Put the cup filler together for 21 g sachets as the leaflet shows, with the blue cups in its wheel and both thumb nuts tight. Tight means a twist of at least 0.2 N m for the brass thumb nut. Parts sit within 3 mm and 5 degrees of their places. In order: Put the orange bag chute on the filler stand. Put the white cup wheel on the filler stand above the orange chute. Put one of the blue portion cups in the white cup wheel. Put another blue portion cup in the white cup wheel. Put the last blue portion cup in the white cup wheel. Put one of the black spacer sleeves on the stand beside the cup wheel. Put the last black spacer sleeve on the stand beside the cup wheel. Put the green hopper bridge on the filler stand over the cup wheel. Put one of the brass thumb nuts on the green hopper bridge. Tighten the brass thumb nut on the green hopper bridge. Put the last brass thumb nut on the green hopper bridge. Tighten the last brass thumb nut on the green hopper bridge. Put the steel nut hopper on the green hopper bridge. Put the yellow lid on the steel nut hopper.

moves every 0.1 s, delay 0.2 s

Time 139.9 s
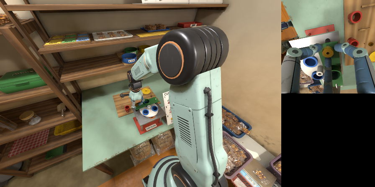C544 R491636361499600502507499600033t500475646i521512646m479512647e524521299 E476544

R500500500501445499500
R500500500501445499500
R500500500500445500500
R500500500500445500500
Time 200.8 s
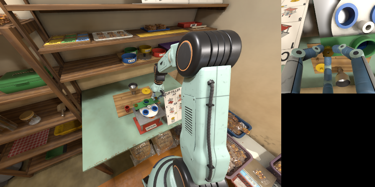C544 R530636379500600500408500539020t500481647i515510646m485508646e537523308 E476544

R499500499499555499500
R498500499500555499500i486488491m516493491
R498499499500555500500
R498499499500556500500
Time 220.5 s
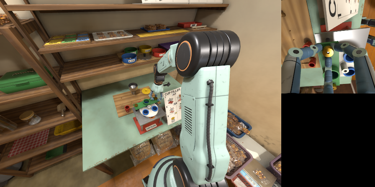C544 R530636379500600500488500401032t500476647i521512647m480512646e537524308 E476544

hold
R500499500500504500500t500505500i496498500m504497500
R500499500500511500500
R500499501500528500500t500505500i496498500
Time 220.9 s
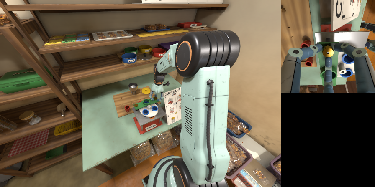C544 R530636379500600500487500401031t500477647i520512647m480512646e537524308 E476544

R500500500500545500500t500501500i496497500m504497500
R500500500500552500500i499500500m504497500
R500500500500556500500m504497500
R500500500500556500500t500508497i491496496m507496496
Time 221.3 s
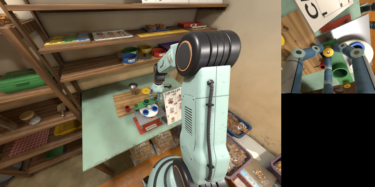C544 R530636379500600500435500424024t500479647i518509647m484509647e537524308 E476544

R500500499499555500500t500515493i483491491m514492491
R500500500499553500500t500520490i477487486m520487486
R500500500499554499500
R500499499499554499500t500518491i479488487m518486487
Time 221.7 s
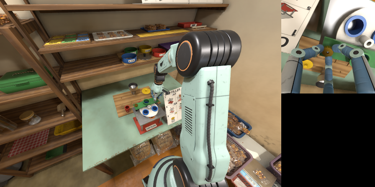C544 R530636379499600500400499498020t500481646i516509646m487510646e537524308 E476544

R499499499500554500500m517485488
R499499499500554500500
R499499499500554500500
R499499499500554500500
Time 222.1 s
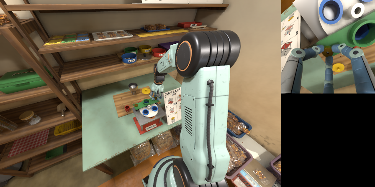C544 R530636379500600500431500572020t500481646i516508646m487510646e537524308 E476544

R499499499500555500500i479490488m516483488
R499499499499555500500
R499499499499556500500i478493488m514480488
R498499499500556500500i477494488m512478488
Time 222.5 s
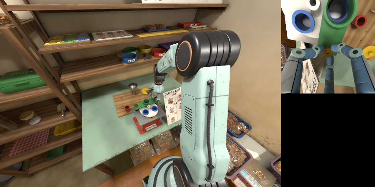C544 R530636379500600500505500600020t500482646i517506646m489513646e537524308 E476544

R498499500501552500500i476496488m510476488
R500499499500540500500i478499489m510472487
R501498498500526500500i480503491m508469487
R501498498500521500500t501517491i480506492
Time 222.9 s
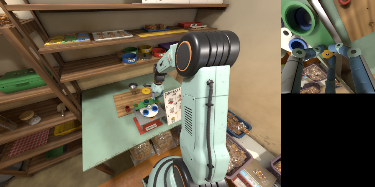C544 R530636379500600500570500571018t500483646i514500644m492518645e537524308 E476544

R500500499500495500500t501517492i479508492
Rt501517491i477509491
Rt501517492i476510491
hold
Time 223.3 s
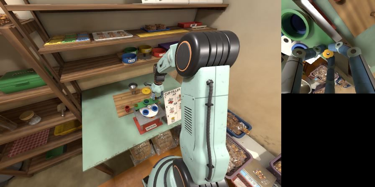C544 R529636379500600500573500569019t500483646i515500645m488515646e537524309 E476544

hold
Rt501511495i484505494m509480492
R501500500t500502499i496501499m502495499
Rt500498500i501501500m499500500
Rt500496500i503502500m497501500
Rt500493500i506506500m493502500
Rt500492500i507509501m491500500
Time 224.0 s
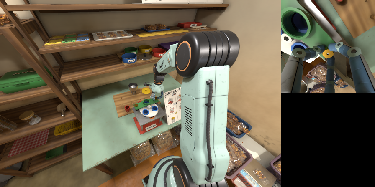C544 R529636379500600500573500569022t500481646i517500645m487516646e537524309 E476544

Rt500495500i506511501m493498500
Ri502508501m496497500
Rm498497500
hold
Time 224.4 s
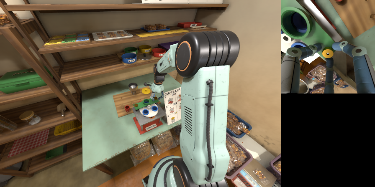C544 R530636379500600500573500568036t500474646i524510646m479516646e537524309 E476544

hold
R500491500
R500483500
R500483500
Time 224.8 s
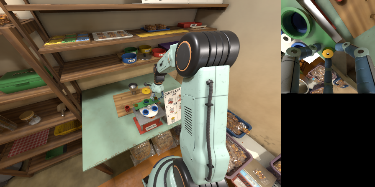C544 R530635379500600500573500568037t500474646i523513646m477513646e537523308 E476544

R500488500
R500494500
R500498500
hold
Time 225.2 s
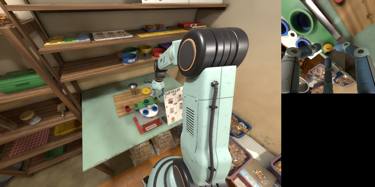C544 R530629379500600500573500568037t500474646i523513646m477513646e538522305 E476544

hold
R492495504503503501500t500487500i511507500m489506500
R482491510506506503500t500475500i521513500m478512500
R475493523510502503500t500465500i530518500m469517500
R471498536512495501500t500471500i529517500m471517500
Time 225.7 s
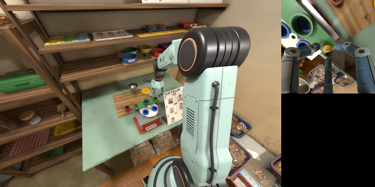C544 R526627382498600504576499565057t500463647i531518646m469518647e537521304 E476544

R471503543512490500500t500480500
R471506546512487499500
R472509544511488498500
R471512544510490498500i501500500
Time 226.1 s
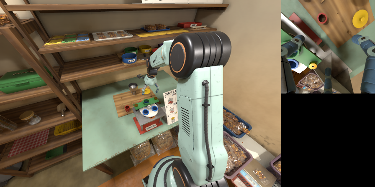C544 R513628399496598521567487573120t500433647i559534647m442534647e532526311 E476544

R471514543508492499500
R471515545507493500500
R472518543505494499500
R472521541505494498500
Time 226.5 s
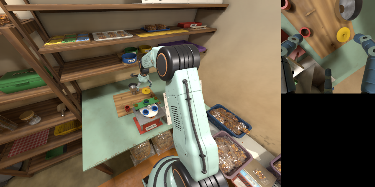C544 R500633419495595531557477579122t500432647i560534647m441535647e526538323 E476544

R471525537505491496500
R472528531505489495500
R476529528504496499500
R481527525502505505500
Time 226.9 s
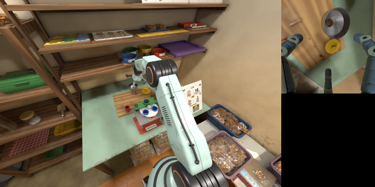C544 R488643435496593536546470584122t500432647i560534647m441535647e518556335 E476544

R487523521500511509500
R492517516499513511500
R495512511499512510500
R497508507499508507500
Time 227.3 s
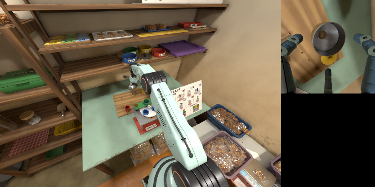C544 R481653444491593537560476576122t500432647i560534647m441535647e515573342 E476544

R499504504499504504500
R500501501
hold
hold
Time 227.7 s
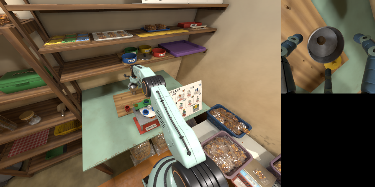C544 R481655446487592536567481572122t500432647i560534647m441535647e516577343 E476544

R498511501
R496522503
R496524504
R498519504501500500500
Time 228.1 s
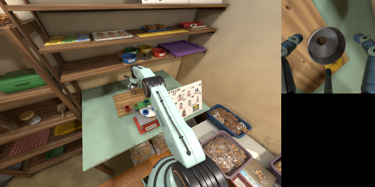C544 R480660446487592536567481572122t500432647i560534647m441535647e515581344 E476544

R499514503
R499509502
hold
R500501500
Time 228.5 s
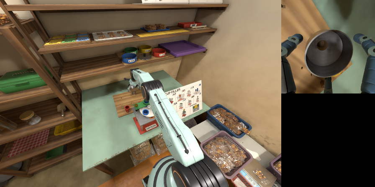C544 R479666448487592537567481572122t500432647i560534647m441535647e515587345 E476544

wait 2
Rt500505500i496498500m504497500
hold
Rt500505500i496498500m504497500
Ri496498500m504497500
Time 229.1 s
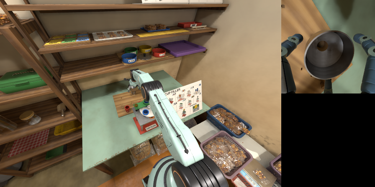C544 R479666448487592537567481572118t500434647i558533647m442533647e515587345 E476544

Ri496497500m505498500
Rt500501500i496497500m505498500
Rt500502500i495497500m505498500
Rt500503500i495498500m504497500
Rt500504500i495498500m504497500
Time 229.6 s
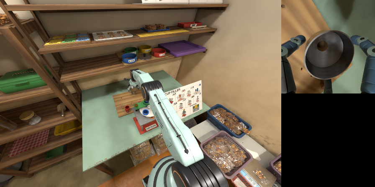C544 R479666448487592537567481572106t500437647i553530646m449530647e515587345 E476544

Rt500504500i500501500m500499500
Rt500502500i496497500m504498500
Rt500507500i489493500m512494500
Rt500512500i481488499m519489499
Rt500514500i481489499m519489499
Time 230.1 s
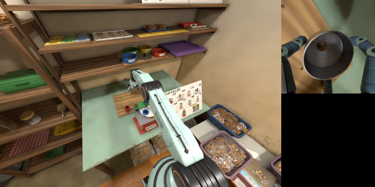C544 R479666448487592537567481572101t500440647i550529646m450529646e515587345 E476544

Rt500514500
Ri482491499
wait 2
R500495500
R500489500
R500481500
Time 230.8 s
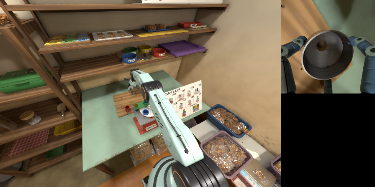C544 R479666448487592537567481572098t500440647i549527647m452527647e515586345 E476544

R501476499500500499500
R503476494500498496500
R505477487500495492500
R509471479500495491500
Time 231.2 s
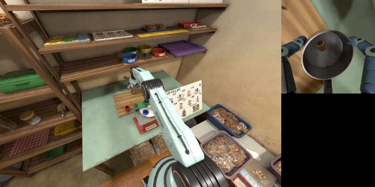C544 R480658447488592537566480572098t500440647i548527647m452527647e515580344 E476544

R513463474499498492500
R516457472497502497500
R517457471496506502500
R517459471497507505500
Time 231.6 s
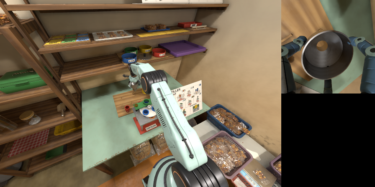C544 R484644438497593536560473575098t500440647i548527647m452527647e516559336 E476544

R517460470497506505500
R517462467498503504500
R517465464
R517468461
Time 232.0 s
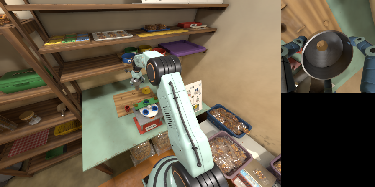C544 R492627425494594533568480571098t500440647i548527647m452527647e523539323 E476544

R517470460499500501500
R517474457
R517478455499501501500
R516481453500501501500
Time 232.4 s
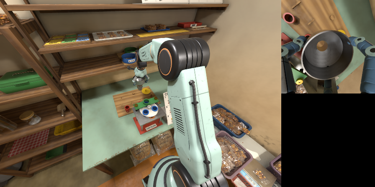C544 R499613408492594533568481571098t500440647i548527647m452527647e529523306 E476544

R515485451500501502500
R515489449500501502500
R515494451500500501500
R512498460500500501500
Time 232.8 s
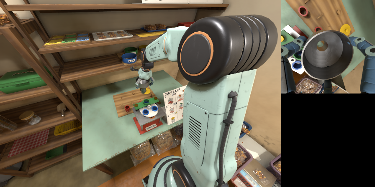C544 R506606386490593534569482570098t500440647i548527647m452527647e536513285 E476544

R508501469
R504505483
R501508495
R500507501
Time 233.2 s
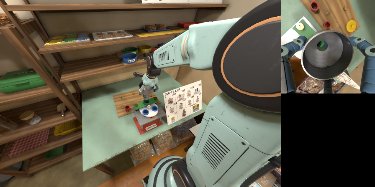C544 R510605371489593535569482570098t500440647i548527647m452527647e539510273 E476544

R500505501
hold
Rm517489498
hold
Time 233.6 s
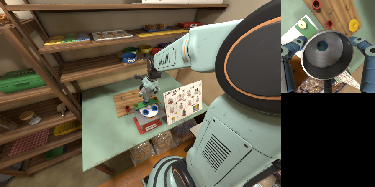C544 R511608370489593535569482570098t500440647i548527647m452527647e539510274 E476544

hold
R501502501499500501500
R502504502498500501500
R502504502
R500503500
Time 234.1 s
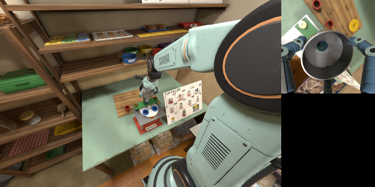C544 R511609370488593534569484570098t500440647i548527647m452526647e539510276 E476544

R500504499t500515500i484490499m518490498
R500507500
R500510500
R500511500
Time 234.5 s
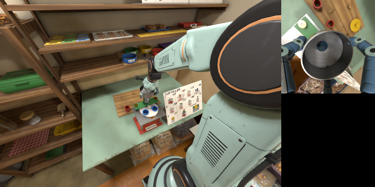C544 R511611371488594533570484570098t500440647i548527647m452527647e539511277 E476544

R500507500
hold
hold
hold
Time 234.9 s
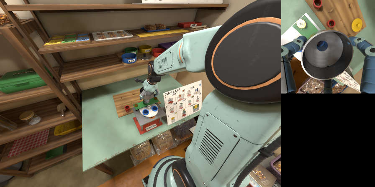C544 R511615371488594533569484570098t500440647i548527647m452527647e538511278 E476544

R500502500500500501500
R500504500499500501500
R500504500
R499504500
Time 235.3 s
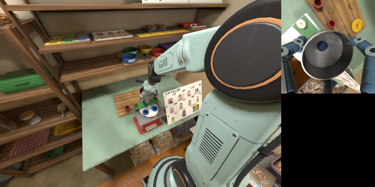C544 R511616371487594532570485570098t500440647i548527647m452527647e538511279 E476544

hold
hold
hold
Rt500507500i492495500m509495500
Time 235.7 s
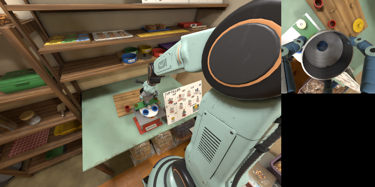C544 R511617371487594532570485570098t500440647i548527647m452527647e538511280 E476544

R500500500t500501500i500500501m500500501
Rt500498500i502501500m498501500
Rt500496500i503502500m497502500
Rt500490500i509505500m491505500
Rt500490499i510506499m488507499
Rt500495500m491506500
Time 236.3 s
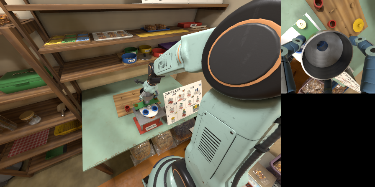C544 R511617371487594532570485570107t500435647i552529647m448529647e538511280 E476544

Rm496503500
Rt500502500
Ri500501500
hold
hold
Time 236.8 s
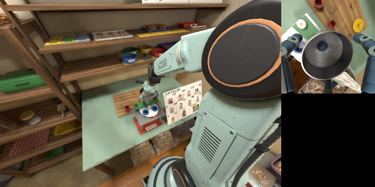C544 R511617371487594532570485570123t500431646i560534646m440535647e538511280 E476544

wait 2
R501487498
R502474496
R502470495
R501472496
R500483499
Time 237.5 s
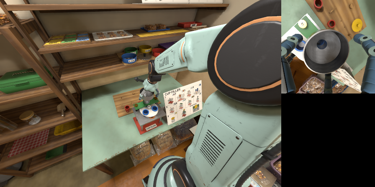C544 R511610370487594532570485570122t500431646i560534646m440535647e539510274 E476544

R500495500
hold
hold
R500495514501501501500t500511500i489494500m509495499
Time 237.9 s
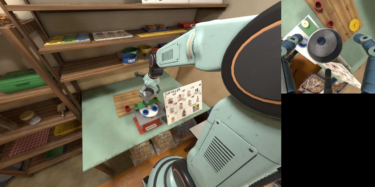C544 R512604369487594532570485570122t500431646i560534646m440535647e540510272 E476544

R499490529502502501500
R499494542502502500500t500510500i489494500m509495499
R499501550502503500500t500505500i489494500m511494500
R500510552501503500500t500504500i489493500m511493500
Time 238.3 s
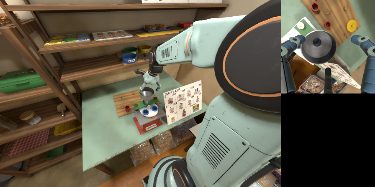C544 R511601377487593534571485569104t500441646i551530646m447531646e538511280 E476544

R501517550501502499500t500504500i489494500m511493500
R501522548501502499500t500506500i490494500m511494500
R501526546500503499500t500508500i490494500m511494500
R501531545t500509500i490494500m510494500
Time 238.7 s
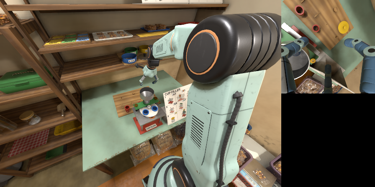C544 R511606399489593535573484566082t500446646i539523646m459524646e535519300 E476544

R501534543501502500500t500512500i490494500m510494500
R502535540501502500500t500512500i491495500m510494500
R503538538501502500500t500512500i496498500m504498500
R502540536t500512500i497498500m504498500
